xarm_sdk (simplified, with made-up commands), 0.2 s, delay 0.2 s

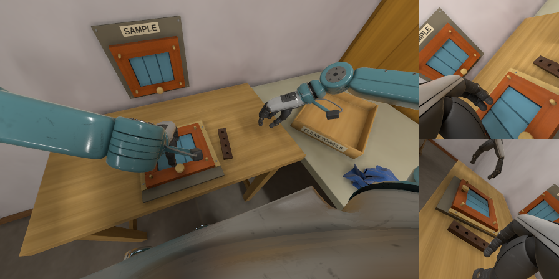R 390 -338 987, 5 13 -99, 41 90 14, 13, tips 15 27 125, 15 67 126, 6 43 74. L 367 2 1024, 0 0 -100, -98 19 0, 70, tips 15 -4 124, 24 -89 126, 6 -89 126. Base. Camera 119 -24 1403, 54 -19 -82, -33 -94 0
right.set_servo_cartesian([390.3, -338.3, 986.6, 172.0, -0.2, 155.5])
right.set_gripper_position(112)
right.move_thumb(15.2, 27.4, 124.6)
right.move_index(15.4, 66.5, 125.9)
right.move_middle(6.1, 43.5, 73.9)
left.set_servo_cartesian([367.3, 2.5, 1023.9, -180.0, 0.1, -101.2])
left.set_gripper_position(618)
left.move_thumb(15.3, -4.2, 124.2)
left.move_index(23.8, -89.3, 125.6)
left.move_middle(6.0, -88.9, 125.8)
base.move(0.0, 0.0, 0.0)

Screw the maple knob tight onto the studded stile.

finish()
